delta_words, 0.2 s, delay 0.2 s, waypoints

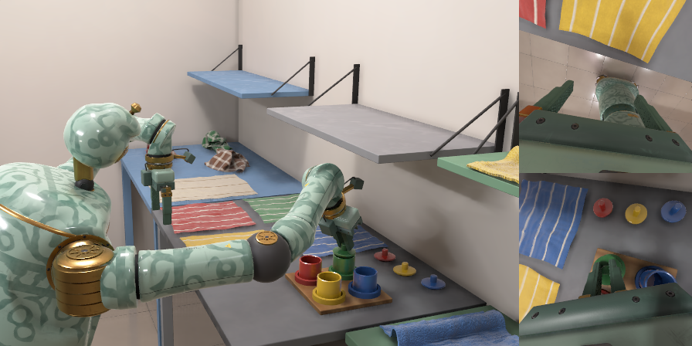R 212 535 1337, 33 85 41, 75 3 -67, 15. L -246 494 1434, 0 100 0, 39 0 -92, 110. Base. Camera 1408, 0 26 97, 100 -1 0

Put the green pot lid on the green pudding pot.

R down 8 tipaway 0 close 5 L right 0 B500500500
